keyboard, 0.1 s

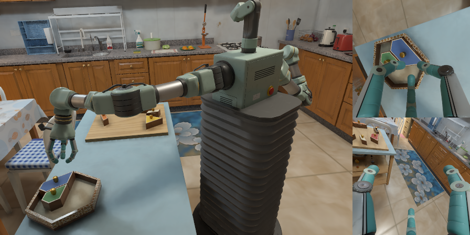R 471 372 1505, -78 40 48, 56 9 82, 142, tips 0 -82 147, 71 41 147, -71 41 147. L -470 529 756, -17 96 -21, -37 14 92, 30, tips 0 23 146, 20 -12 147, -20 -11 146. Base. Camera 665, -2 43 90, 100 4 0

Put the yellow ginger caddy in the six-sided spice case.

L> d15 r1 w23 e3
